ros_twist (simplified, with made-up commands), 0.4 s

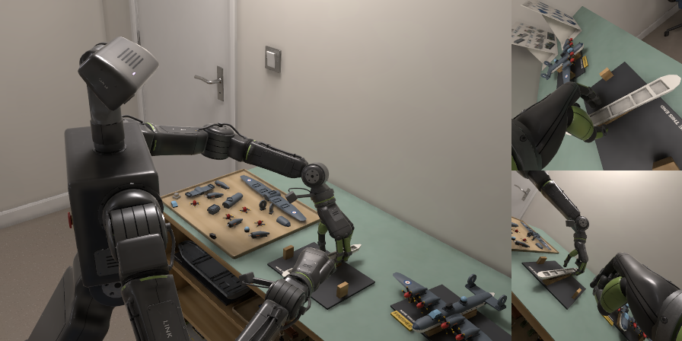R 440 -136 158, 45 47 -76, 55 53 65, 0, tips 21 44 80, 18 47 124, 6 44 74, -10 40 66, -22 38 59. L 577 59 56, -2 5 -100, -34 94 6, 43, tips 15 -18 124, 24 -76 125, 6 -76 125, -10 -40 66, -21 -39 59. Base. Camera -28 -1123 969, 28 85 -45, 95 -31 1

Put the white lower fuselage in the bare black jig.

right_twist: {linear: {x: 0.000, y: 0.000, z: 0.000}, angular: {x: 0.00, y: 0.00, z: 0.00}}
right_gripper: {position: 0.000}
right_thumb: {thumb_x: 0.000, thumb_y: 0.000, thumb_z: 0.000}
right_index: {index_x: 0.000, index_y: 0.000, index_z: 0.000}
right_middle: {middle_x: 0.000, middle_y: 0.000, middle_z: 0.000}
right_ring: {ring_x: 0.000, ring_y: 0.000, ring_z: 0.000}
right_little: {little_x: 0.000, little_y: 0.000, little_z: 0.000}
left_twist: {linear: {x: -0.005, y: 0.004, z: -0.015}, angular: {x: -0.10, y: -0.04, z: -0.16}}
left_gripper: {position: 0.040}
left_thumb: {thumb_x: -0.002, thumb_y: 0.002, thumb_z: -0.001}
left_index: {index_x: -0.001, index_y: 0.002, index_z: 0.000}
left_middle: {middle_x: 0.000, middle_y: 0.003, middle_z: 0.001}
left_ring: {ring_x: 0.000, ring_y: 0.000, ring_z: 0.000}
left_little: {little_x: -0.001, little_y: -0.002, little_z: -0.001}
cmd_vel: {linear: {x: 0.000, y: 0.000}, angular: {z: 0.000}}
